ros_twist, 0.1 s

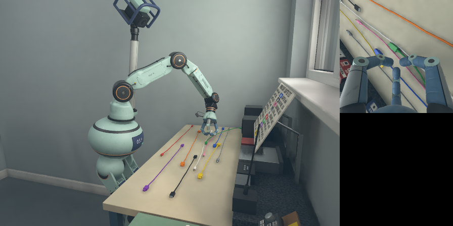R 462 170 43, 2 -57 -82, -3 82 -57, 16, tips 0 -16 132, 14 8 133, -14 8 133. Base. Camera 692 -1206 487, -32 92 -21, 95 32 -3

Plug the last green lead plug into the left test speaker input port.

twist: {linear: {x: -0.012, y: -0.082, z: -0.033}, angular: {x: 0.52, y: -0.03, z: 0.09}}
gripper: {position: 0.021}
thumb: {thumb_x: 0.000, thumb_y: -0.039, thumb_z: -0.002}
index: {index_x: 0.033, index_y: 0.020, index_z: -0.001}
middle: {middle_x: -0.032, middle_y: 0.022, middle_z: 0.001}
cmd_vel: {linear: {x: 0.000, y: 0.000}, angular: {z: 0.00}}
